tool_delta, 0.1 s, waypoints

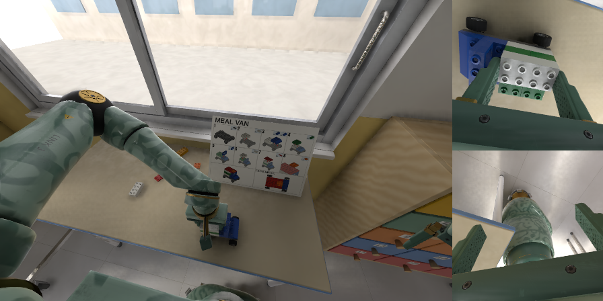R 474 414 40, -4 99 -15, 47 -12 -88, 110. L -53 526 173, 0 100 0, -99 0 15, 62. Base. Camera 614, 0 72 70, 100 0 0

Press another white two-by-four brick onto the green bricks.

R501498500500501499500 L500501500500500500509 B500500500
